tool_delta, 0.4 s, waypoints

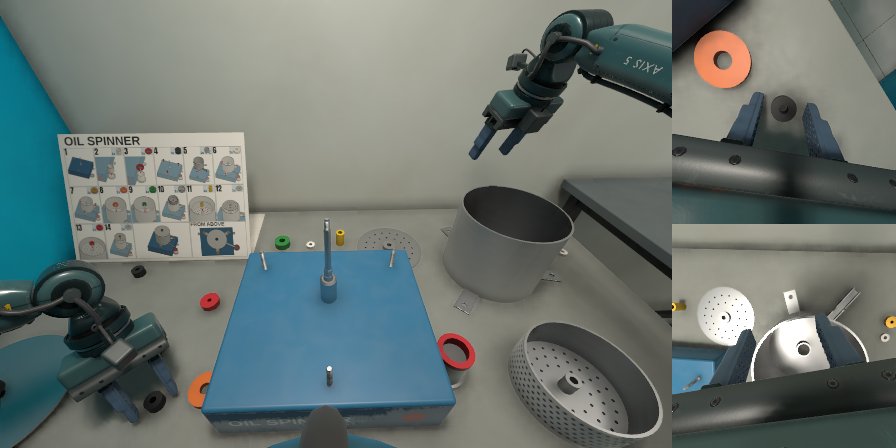R 318 225 533, -9 94 33, 96 -1 29, 65. L -283 468 163, 25 93 -28, -75 0 -66, 44. Base. Head -2 38. Camera 486, 0 62 79, 100 0 0

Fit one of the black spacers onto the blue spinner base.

R500500500 L499500502500500500475 B500500500 E500500
